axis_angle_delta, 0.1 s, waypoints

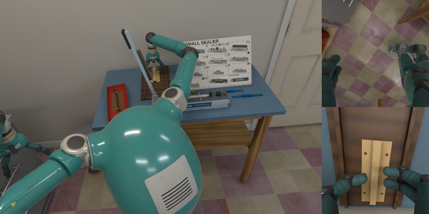R 571 -421 58, 0 2 -100, 44 90 2, 26, tips 0 -22 130, 12 21 130, -12 21 130. L 183 404 174, 0 0 -100, 0 -100 0, 126, tips 0 75 145, 12 -74 147, -12 -74 147. Base. Camera -518 211 826, 64 -39 -66, -57 -82 -8

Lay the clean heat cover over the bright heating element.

right position: 0.8 -1.8 -0.5; rotation: -0.09 -0.09 -0.99 5.0; gripper: 2.6; thumb: 0.0 0.0 0.0; index: 0.0 0.0 0.0; middle: 0.0 0.0 0.0
left position: -0.1 0.0 0.0
base: 0.0 0.0 0.0
